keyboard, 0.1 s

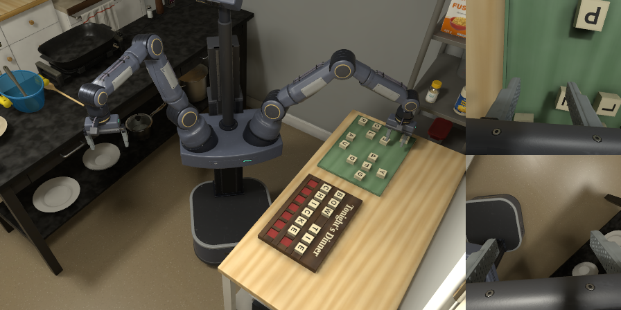R -464 1039 1062, 0 100 0, -99 0 -12, 110. L 681 1258 1285, 0 100 0, -83 0 55, 54. Base. Camera 1338, -1 72 69, 100 2 0

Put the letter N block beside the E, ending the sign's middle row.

L> d20 f1 w17
